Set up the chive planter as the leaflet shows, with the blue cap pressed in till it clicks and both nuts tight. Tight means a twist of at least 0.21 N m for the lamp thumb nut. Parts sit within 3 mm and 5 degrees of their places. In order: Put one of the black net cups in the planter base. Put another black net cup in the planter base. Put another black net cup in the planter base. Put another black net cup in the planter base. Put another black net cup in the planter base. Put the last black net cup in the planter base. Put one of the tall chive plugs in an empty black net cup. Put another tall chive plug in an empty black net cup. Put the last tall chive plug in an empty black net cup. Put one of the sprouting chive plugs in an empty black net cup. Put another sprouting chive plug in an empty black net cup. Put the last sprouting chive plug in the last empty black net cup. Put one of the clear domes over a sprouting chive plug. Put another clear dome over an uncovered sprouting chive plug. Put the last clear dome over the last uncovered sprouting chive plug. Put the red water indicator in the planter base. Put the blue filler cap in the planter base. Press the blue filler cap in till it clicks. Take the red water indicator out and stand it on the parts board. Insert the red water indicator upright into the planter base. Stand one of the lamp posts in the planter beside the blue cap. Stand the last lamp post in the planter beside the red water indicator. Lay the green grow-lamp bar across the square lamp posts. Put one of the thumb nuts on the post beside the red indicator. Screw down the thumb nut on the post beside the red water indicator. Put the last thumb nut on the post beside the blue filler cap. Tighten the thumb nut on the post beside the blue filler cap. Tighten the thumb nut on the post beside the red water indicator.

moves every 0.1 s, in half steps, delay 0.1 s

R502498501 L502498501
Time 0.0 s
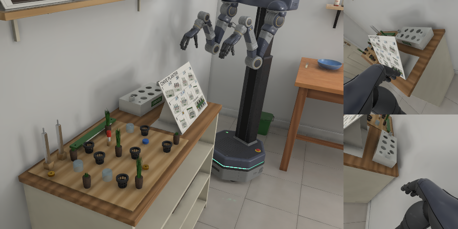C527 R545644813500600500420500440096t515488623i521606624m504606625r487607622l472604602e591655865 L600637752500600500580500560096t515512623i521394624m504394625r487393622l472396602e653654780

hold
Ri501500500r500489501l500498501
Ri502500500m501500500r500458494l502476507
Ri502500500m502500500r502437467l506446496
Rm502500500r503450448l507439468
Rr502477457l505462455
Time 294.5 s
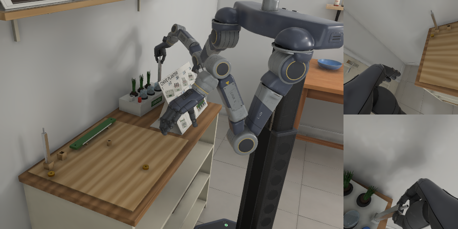C527 R492647735500600501416500554008t515530624i516561626m507545562r490543556l478542551e550618658 L516626485500600500594500535096t515512623i521394624m504394625r487393622l472396602e574643496

R503446499t500492500i499510499m500499505r500498504l501498503
R500436494t500496500i500508499m500499504r500499504l501497504
R491448471t500498500i500505499m500499507r500498507l500499503
R477468447i500501500m500500503l501498503
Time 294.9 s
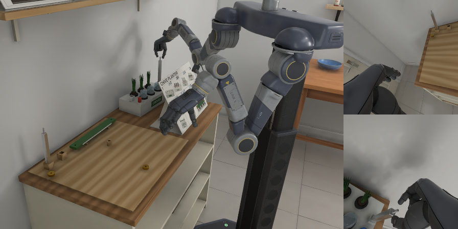C527 R492636734500600501416499554018t515524624i515569625m507544566r490541559l478540554e549615659 L516626485500600500594500535096t515512623i521394624m504394625r487393622l472396602e574643496

R466484425498502499500m500500503r500500504l501498503
R459490410m500500502r500500502
R456496405500502500500r500500502l500500502e493536467
R456498405m500500502r500500502
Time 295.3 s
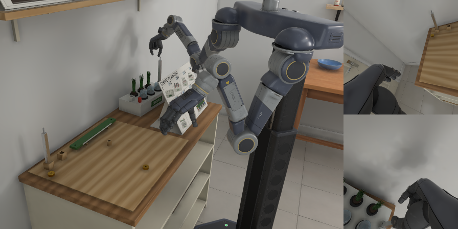C527 R483632716500600501416499555017t515525624i515570626m507544570r490541564l479538557e547623652 L515627485500600500594500535096t515512623i521394624m504394625r487393622l472396602e574643496

R456498405497502501500m500500502
R456498405497502501500m500500502r500500501l500501501
R456498405m500500502
R456498405498502499500m500500502
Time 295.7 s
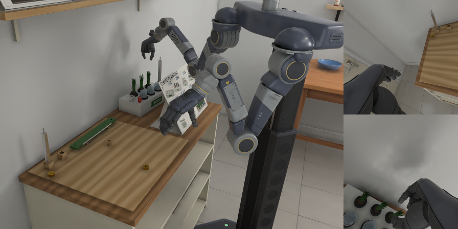C527 R473633695499600501417499556017t515525624i515570626m507544572r490541566l478539559e544629645 L516626485500600500594500535096t515512623i521394624m504394625r487393622l472396602e574643496

R456498407l501500501
R456498407500502500500
R456498405e479506477
R456498405500502500500e475500480
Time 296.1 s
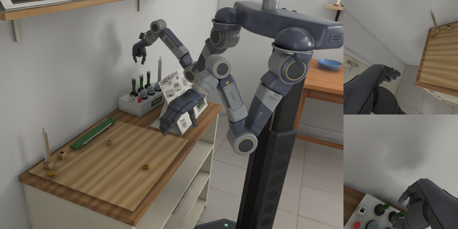C527 R462633675500600500418499557017t515525624i515570626m507544574r490540566l479539560e539632639 L515626485500600500594500535096t515512623i521394624m504394625r487393622l472396602e574643497

R458498406
R456498405
R456500407500502500500
R457504409
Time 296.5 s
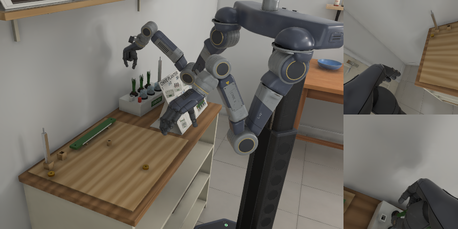C527 R452632654500600500419500558017t515525624i515570626m507544574r490540566l479539560e532631633 L516626485500600500594500535096t515512623i521394624m504394625r487393622l472396602e574643497

R465510423
R477514442
R490510469499502502500
hold
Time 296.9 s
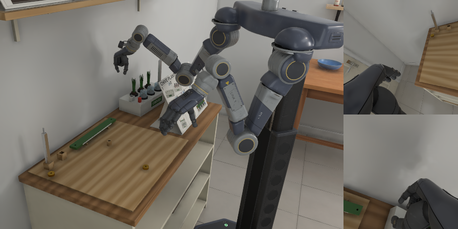C527 R444635638500600501419500559017t515525624i515570626m507544574r490540566l479539560e528631629 L515627485500600500594500535096t515512623i521394624m504394625r487393622l472396602e574643497

R503498499
hold
B501501501
B507506510
